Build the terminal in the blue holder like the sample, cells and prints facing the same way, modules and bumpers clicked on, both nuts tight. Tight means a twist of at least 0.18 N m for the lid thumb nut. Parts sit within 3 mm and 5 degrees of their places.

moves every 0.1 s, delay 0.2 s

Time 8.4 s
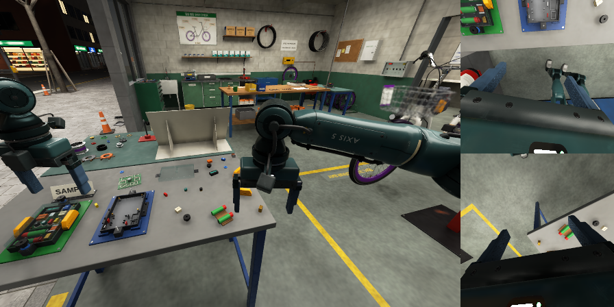C529 R520580323501600500400501504110e591535301 L401570331500600500600500495110e378512260 E502529

hold
R500503500 L500503500
R500510500e500509500 L500510500e500509500
R500518500e500518500 L500518500e500518500
R500523500e500523500 L500523500e500523500
R500522500e500522500 L500522500e500522500
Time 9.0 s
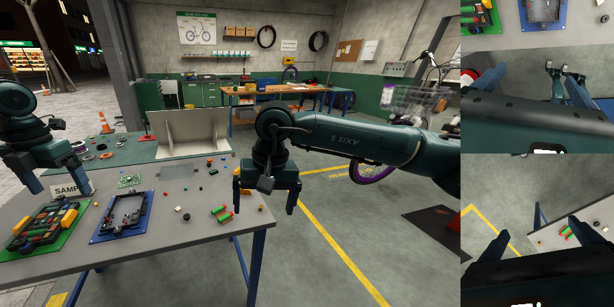C528 R520581323501600500400501504110e591534301 L401571331500600500600500495110e378511260 E502529

R500518500e500520500 L500519500e500521500
R500511500e499513500 L500511500e500514500
hold
hold
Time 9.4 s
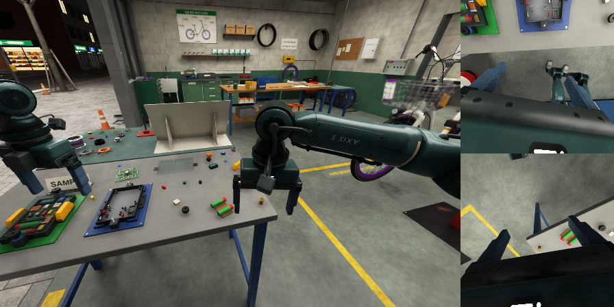C529 R520580323501600500400501504110e592535301 L401571331500600500600500495110e378511260 E502529

hold
hold
hold
B501501503
B506504510
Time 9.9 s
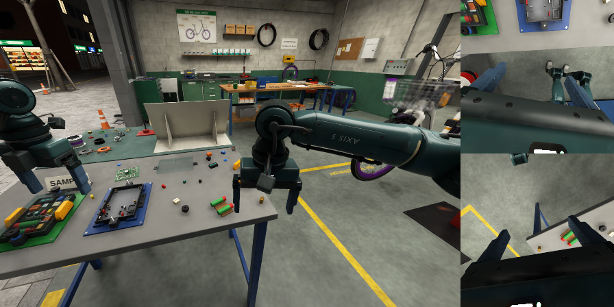C529 R520580323501600500400501504110e591535301 L401570331500600500600500495110e378512260 E502529

B512509521
B519515532
B525520543
B530524552
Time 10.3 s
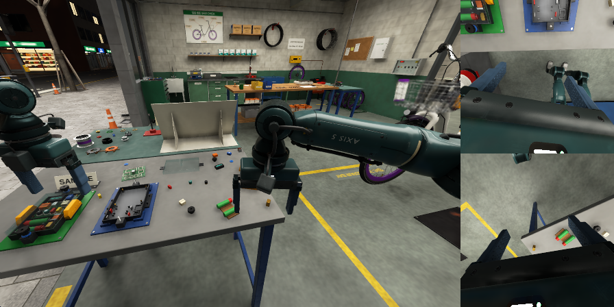C528 R520580323501600500400501504110e593536299 L401570331500600500600500495110e379512260 E502529

B535528561
B538531568
B540534573
B543537577
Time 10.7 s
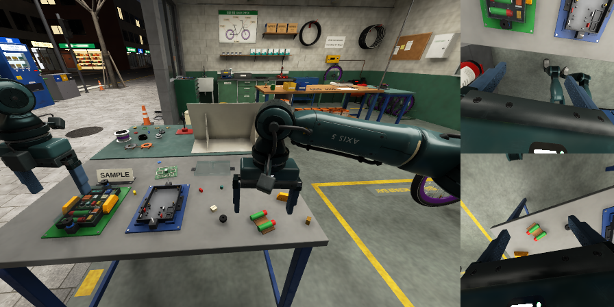C528 R520580323501600500400501504110e595536296 L401570331500600500600500495110e380512260 E502529

B544538579
B544537580
B543536579
B542536576
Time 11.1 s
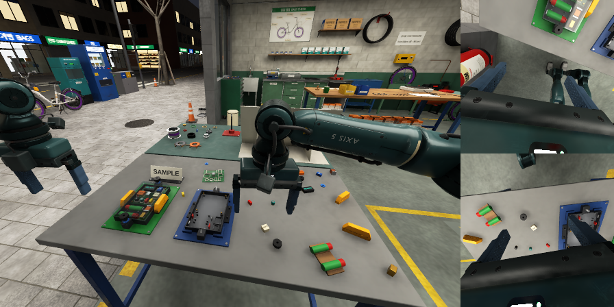C529 R520580323501600499400501504110e595535295 L401571331500600500600500495110e381512260 E502529

B540534572
B536530565
B532526558
B528523550
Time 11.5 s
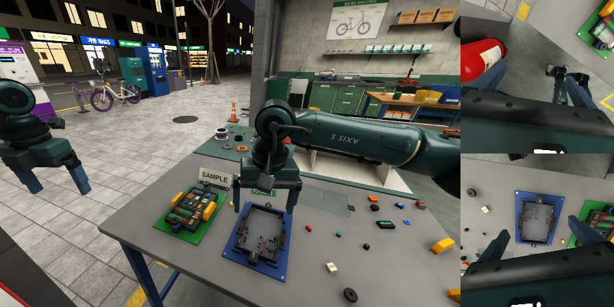C529 R520580323501600499400501504110e595535296 L402571331501600500600499495110e381512260 E502529

B523518540
B517513530
B511508519
hold
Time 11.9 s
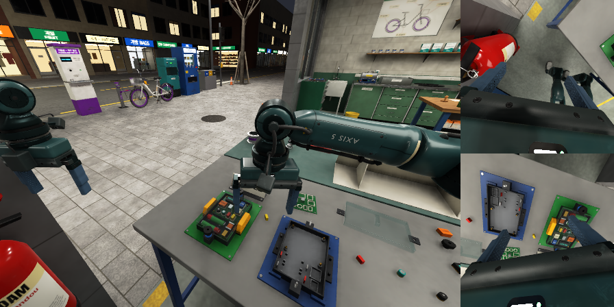C529 R520580323501600499400501504110e593535299 L402571331501600500600499495110e380512260 E502529

hold
hold
hold
hold
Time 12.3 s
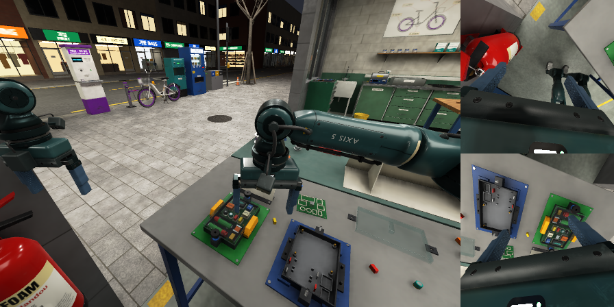C529 R520580323501600500400501504110e591535301 L401570331500600500600500495110e378512260 E502529

E498501
E482507
E452519
E418533
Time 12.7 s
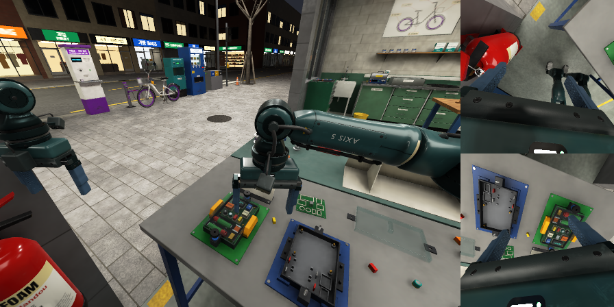C529 R520580323501600500400501504110e591535301 L401570330500600500600500496110e378512259 E502529

E393543
E384546
E395541
E424530
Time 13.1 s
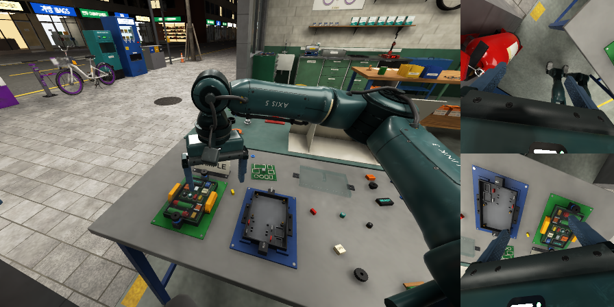C536 R487577325501600500405501470110e562533328 L373567292500600500596500529110e375509217 E482537

hold
hold
hold
hold
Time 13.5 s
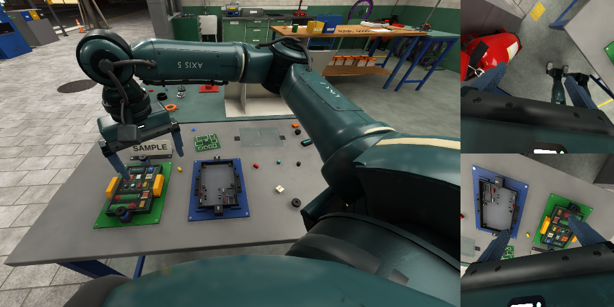C544 R458575317501600500419501442110e528530343 L360565250500600500582500558110e385507179 E464544

hold
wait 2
R509500503500503500460
R520500508500507500460
R537500513500513500460
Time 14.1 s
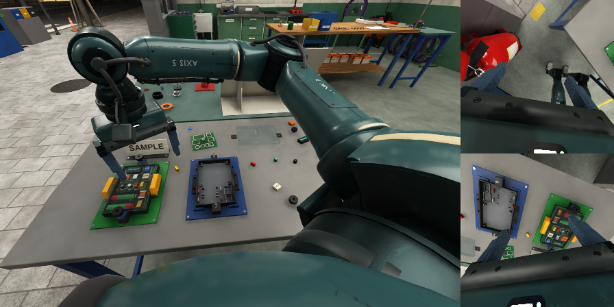C544 R458574316501600500419501441110e527530344 L359565248500600500581500558110e386506178 E463544

R551500517500518500460
R560500518500521500460
R563500517500522500460
R564500515500523500462
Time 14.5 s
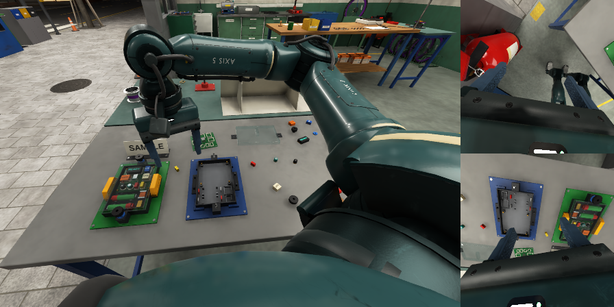C544 R475574322500600500408501460077e542531346 L359565248500600500581500558110e386507178 E463544

R564500513500523499500e570503481
R565500510499523499500
R565500508499523499500
R566500506500523499500
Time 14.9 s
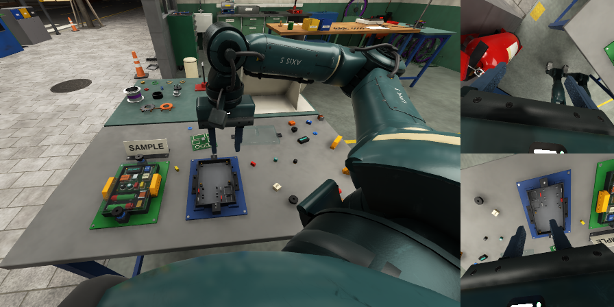C544 R502574328500600500400500493041e572533341 L359565248500600500581500558110e386506178 E463544

R566501503500522500500
R566504501500522500500
R566507499500523499500
R565510497500523499500
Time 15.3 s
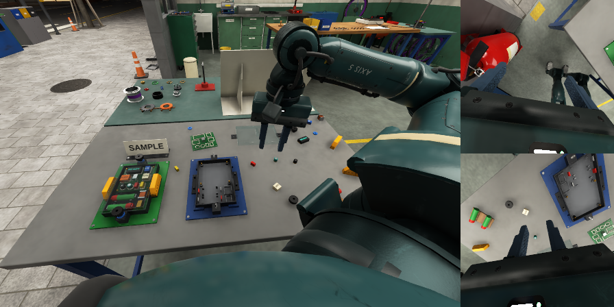C544 R530575330499600500403500526035e600538323 L359565248500600500581500558110e386506178 E463544

R563514494500522499500
R562521492500523499500e525496421
R558528492500523499500
R552536492500522499500
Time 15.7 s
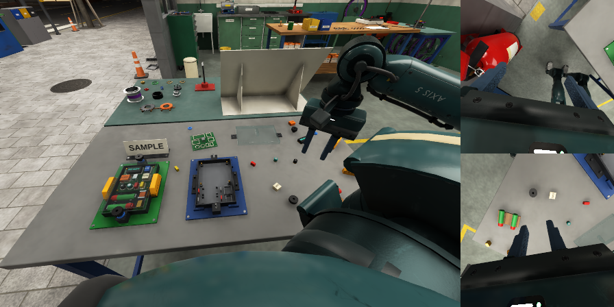C544 R557580328500600500418500557035e618544293 L359565248500600500581500558110e386507178 E463544

R544545492500522500500
R530547493501520500500e499502467 Le500501500
R518544496501517499500e499505484 Le500501501
R508533499500512499500e500504496
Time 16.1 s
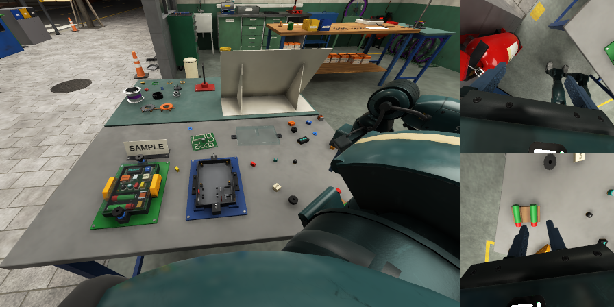C544 R578597324500600499441500581035e621542264 L359565248500600500581500558110e386507178 E463544

R503521500500508500500
R500510500
hold
hold
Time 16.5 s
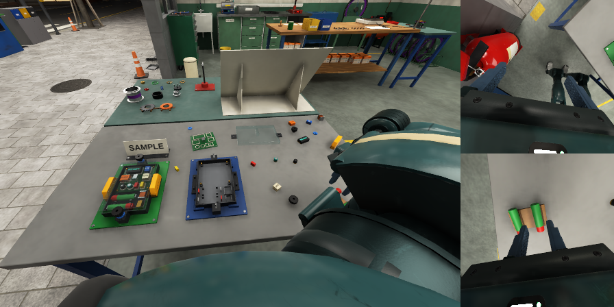C544 R581609324500600500455500589035e621543260 L359565248500600500581500558110e386506178 E463544

hold
R499504501
R498509501
R499515501500501500500
R499518501
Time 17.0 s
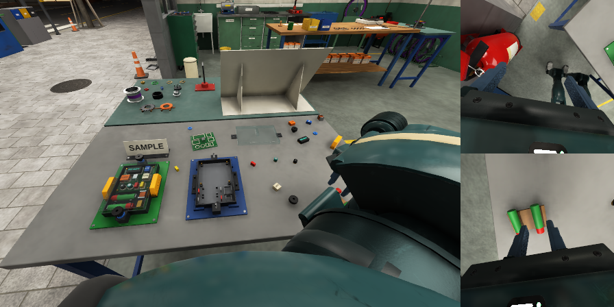C544 R581611324500600500455500589035e621543261 L359565248500600500581500558110e386506178 E463544

R500516500
R500510500e500503502
R500504500e499505501
R500501500
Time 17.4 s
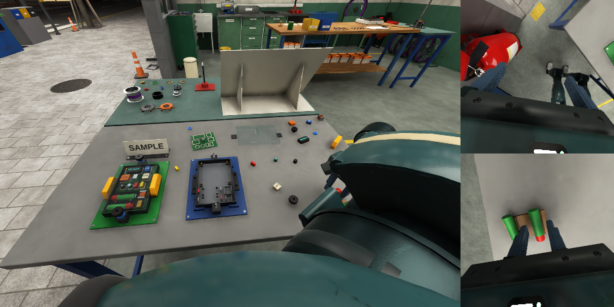C544 R581618324500600500455500589035e621543263 L359565248500600500581500558110e386506178 E463544

hold
R500500500500500500466
hold
hold
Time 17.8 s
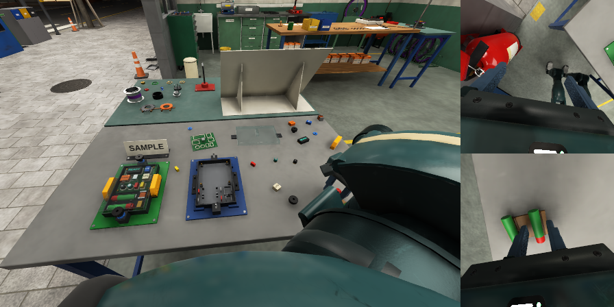C544 R581619324500600500455500589035e621544263 L359565248500600500581500558110e386507178 E463544

hold
hold
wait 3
R500492500
R498483501
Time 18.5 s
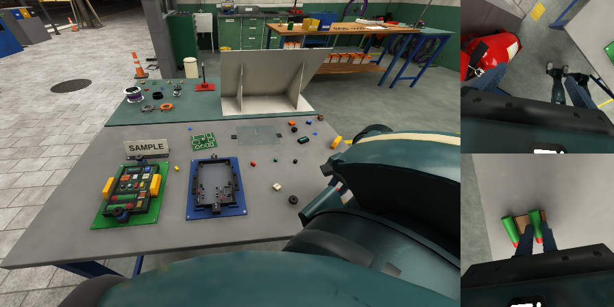C544 R581618324500600500455500589017e621544263 L359565248500600500581500558110e386507178 E463544

R489472502497502499500
R476465505495504498500e501498529
R458473508493505497500e498503554
R444485510492506496500
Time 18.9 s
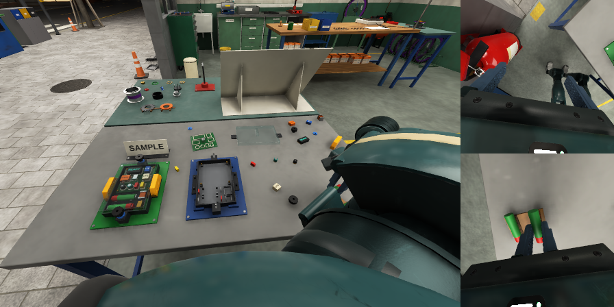C544 R579612325500600499456501590017e621543265 L359565248500600500581500558110e386507178 E463544

R437494509491507496500
R435499507491507497500
R435500503491507498500
R434500500491507498500
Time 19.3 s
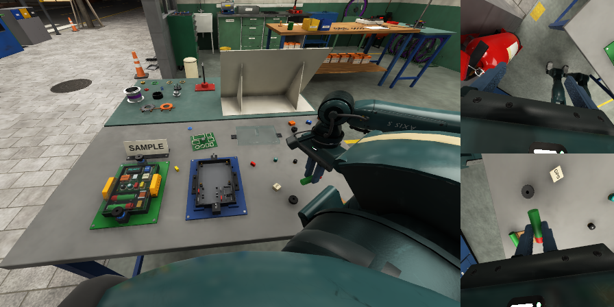C544 R558603328506599487465514592017e617543294 L359565248500600500581500558110e386507178 E463544

R434499497491507498500
R434499495491507499500
R435499492491507499500e443498544
R435499489491507499500e442497537
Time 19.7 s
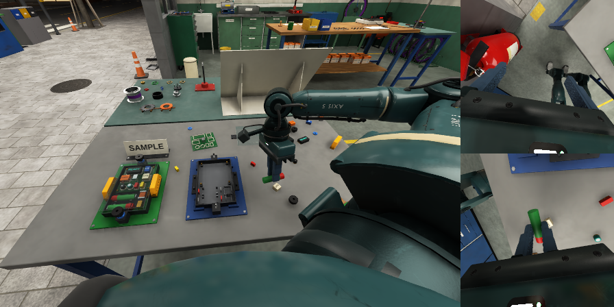C544 R530603329508596473475528593017e598542324 L359565248500600500581500558110e386506178 E463544

R437499486491507499500
R440500485491506499500
R450503486493505500500
R462507488494504500500
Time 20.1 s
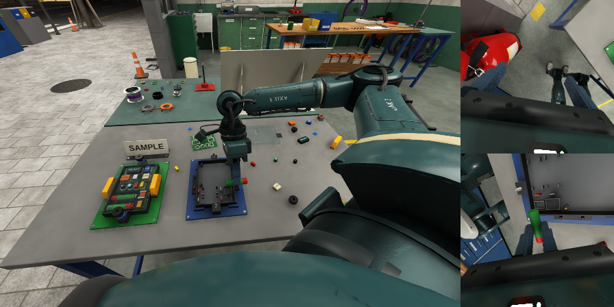C544 R503603324508591460485541590017e573541341 L360565248500600500581500558110e386507178 E463544

R477510493496503501500
R490511497
R498508500500501500500
R500505500
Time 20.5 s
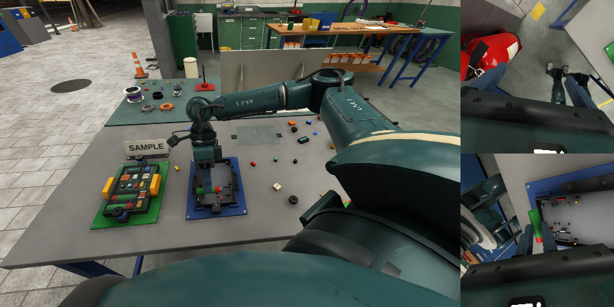C544 R486606319506587451491549587017e557545345 L360565248500600500581500558110e386507178 E463544

hold
R501501500
hold
hold
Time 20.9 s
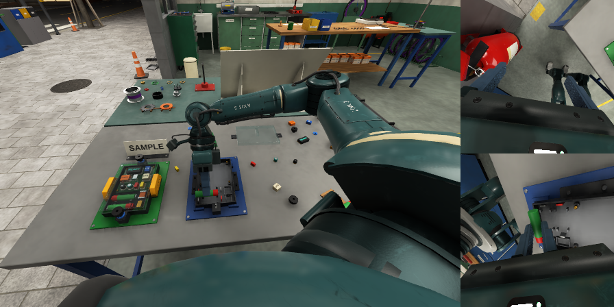C544 R485608319506587451492549587017e556546345 L359565248500600500581500558110e386507178 E463544

R500500501
hold
R500501500
R502503500500500497500
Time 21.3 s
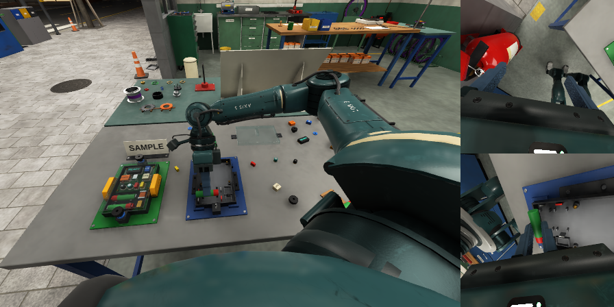C544 R485608319506587451492549587017e557546345 L359565248500600500581500558110e386507178 E463544

R503505501500500493500
R503506502500500492500
R503507501500500494500
R502507500
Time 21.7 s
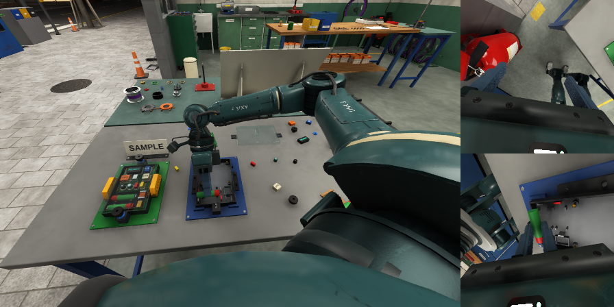C544 R486610319511587451495550587017e555546345 L359565248500600500581500558110e386507178 E463544

R501507500
R500506500
R499505500
R498503500
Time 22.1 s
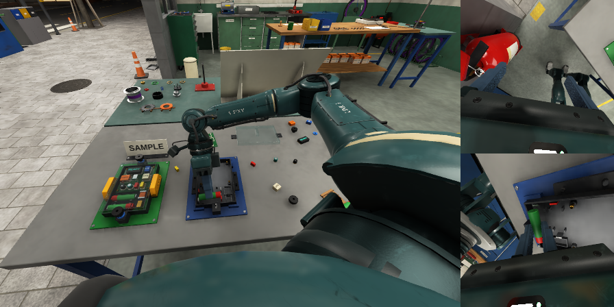C544 R487613319515586451497550587017e552547346 L359565248500600500581500558110e386507178 E463544

R498501500
R499501500500500505500e505496500
R500502501500500509500e516500498
R501501501499500507500
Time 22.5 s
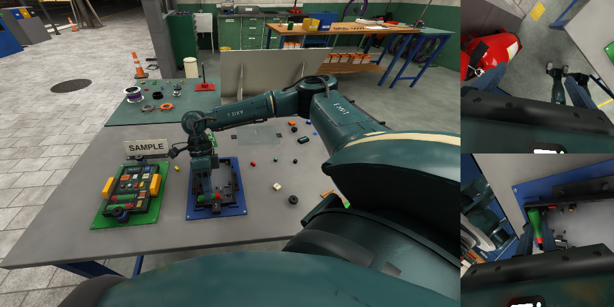C544 R486614319514586451496550587017e552548346 L359565248500600500581500558110e386506178 E463544

hold
hold
hold
R500500499
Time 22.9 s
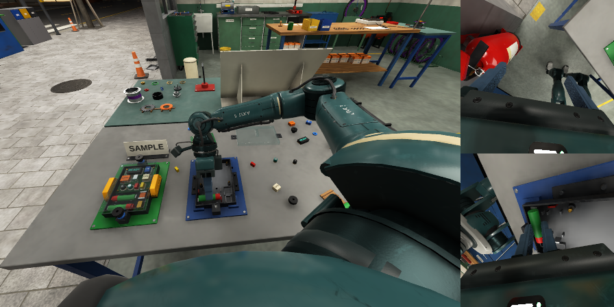C544 R486615320507587450492550586017e556549345 L359565248500600500581500558110e386507178 E463544

hold
R500501500
R500504501
R500505501
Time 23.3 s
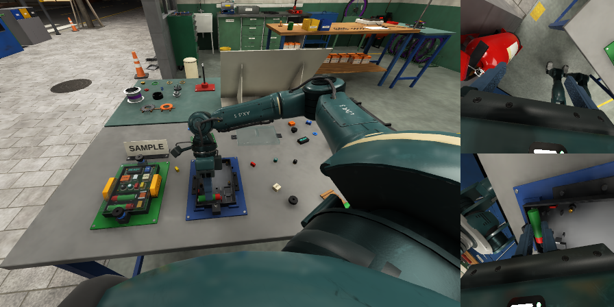C544 R486615319507587450492550586017e556549345 L359565248500600500581500558110e386507178 E463544

R500506500
R500505500501500500510
R501504500500500500505
hold
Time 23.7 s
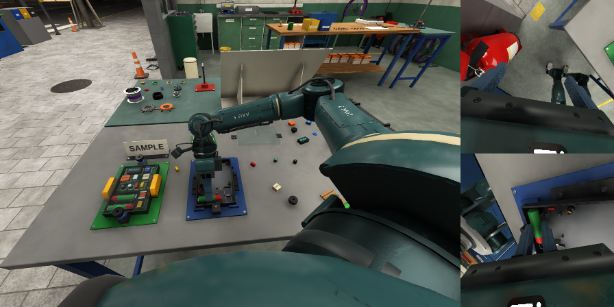C544 R486616320507587450492550586017e556549345 L359565248500600500581500558110e386507178 E463544

hold
R499495503
R499487507
R499487506510500501500
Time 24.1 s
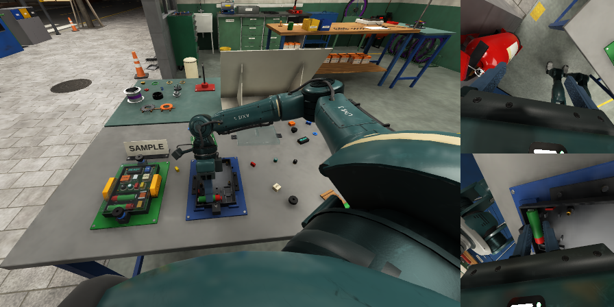C544 R486617320507586450492550586022e556550345 L359565248500600500581500558110e386507178 E463544

R500494499526500503500
R501499493534499503500e500478502
R501499493533499503500e493482502 Le500502500
R501499496523500503478
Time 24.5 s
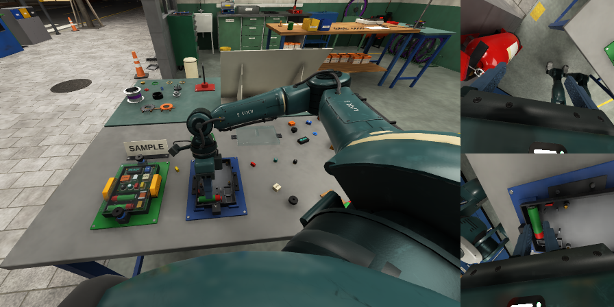C544 R486613321505596473491528596022e557545345 L359565248500600500581500558110e386507178 E463544

R500499499
R500500500502500500500
hold
R500500500
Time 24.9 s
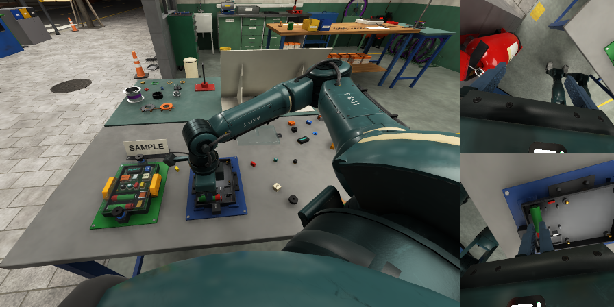C544 R487612319501600499490501600005e555540346 L359565248500600500581500558110e386507178 E463544

hold
R500502500
R500505500
R500507500
R500508500
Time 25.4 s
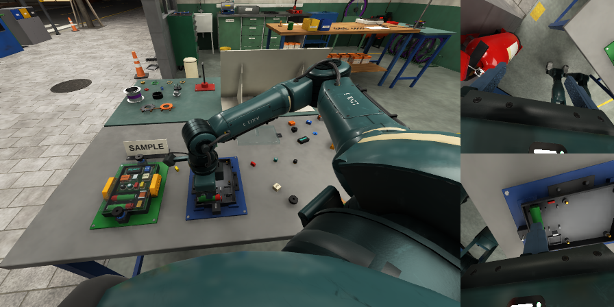C544 R487613319502600500490501599000e554540346 L359565248500600500581500558110e386507178 E463544

R500508500
R500511501
R500510501
hold
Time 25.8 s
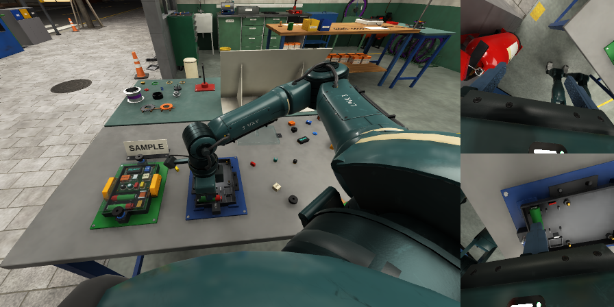C544 R486615319502600500490501599000e554542346 L359565248500600500581500558110e386507178 E463544

hold
R500501501
R502491501500502500500
R510477506500509500500
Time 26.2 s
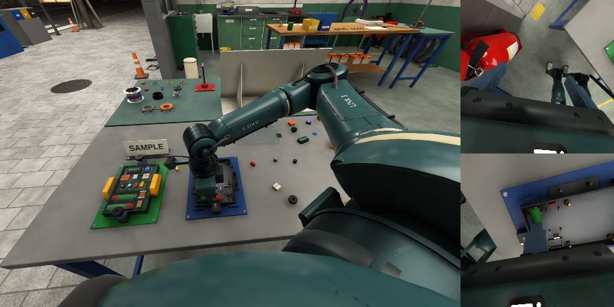C544 R486615319501600500490500599000e554542346 L359565248500600500581500558110e386507178 E463544

R521468510500518500500
R536477517500529500500
R549491522500538500534
R557499522500542500500
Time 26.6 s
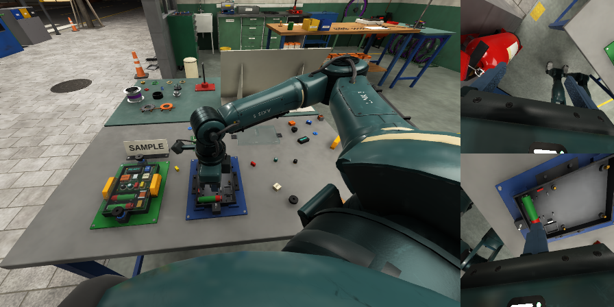C544 R493606322501600500509500600000e561538344 L359565248500600500581500558110e386507178 E463544

R559500518500543500500
R560500513500544499500
R561500509500545499500
R561500504500546499500
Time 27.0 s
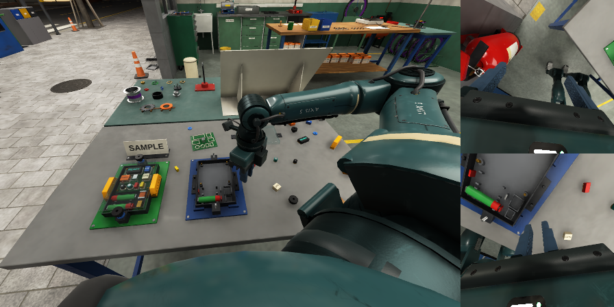C544 R517605331500600499566501575023e588540332 L359565248500600500581500558110e386507178 E463544

R562500500500546499500e545510438
R562501494500546499500e538514432
R560501489500546499500
R558500484500545499500
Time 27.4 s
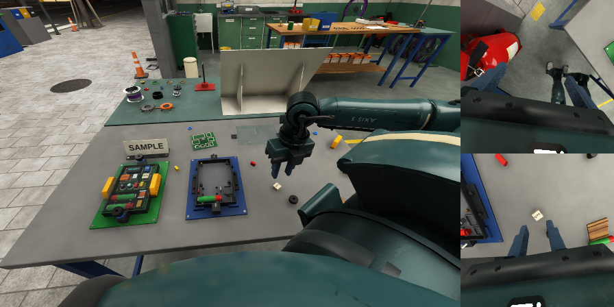C544 R543604332500600499599500516034e611542308 L360564248500600500581500558110e386506178 E463544

R558500480500544499500e515507423
R557501475500544499500e506507422
R554503472500542499500e498505425
R546508474500536499500e493500437
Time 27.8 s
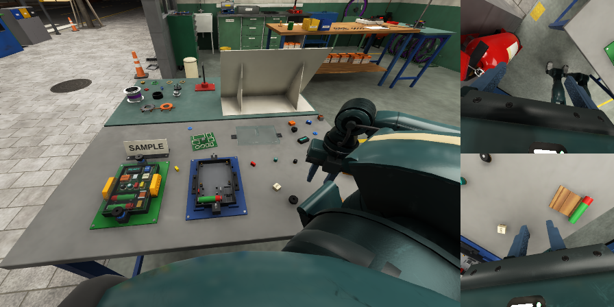C544 R568604324500600499587500451034e621548276 L359565248500600500581500558110e386507178 E463544

R536513478500530499500e492486455
R521514486499521499500e497476477
R509512494500513500500e499479494
R503508499500506500500e501489500
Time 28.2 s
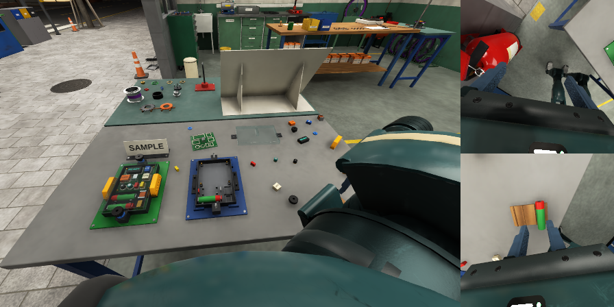C544 R585608314500600499552499415034e619547249 L359565248500600500581500558110e386507178 E463544

hold
R500500500
R500500500500500500500
hold
R499504500e501496502
R497508501e502493506
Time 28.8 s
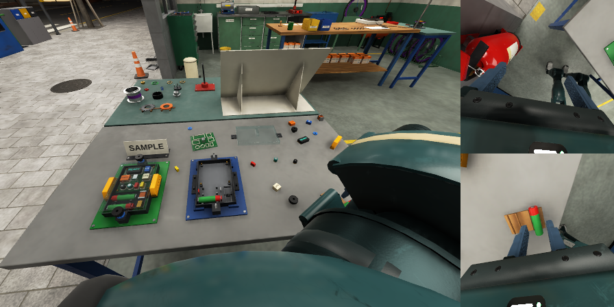C544 R587611313500600499545499411034e619541247 L359565248500600500581500558110e386507178 E463544

R498514501e502490512
R499517501e503488511
R500514500e502488510
R500510500e501492509
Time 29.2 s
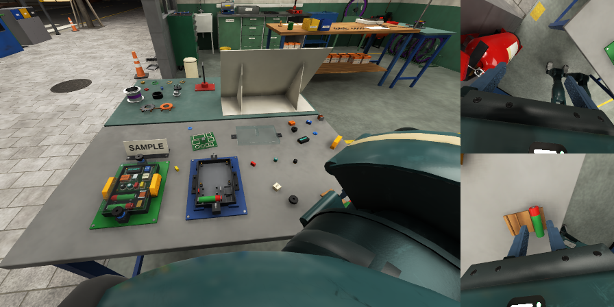C544 R586614313500600499545499411034e619538250 L360565248500600500581500558110e386507178 E463544

Re501496503
R500501500
hold
R500500499500500500466
